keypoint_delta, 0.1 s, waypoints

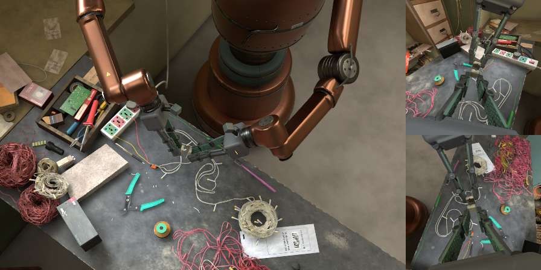R -44 1500 635, 39 85 -36, -16 -33 -93, 20. L 18 1515 619, -83 55 -6, 15 33 93, 20. Camera 1686, 2 91 41, 100 -3 0

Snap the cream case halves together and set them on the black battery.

R508501498496494482503507519 L492498502498493481504507519
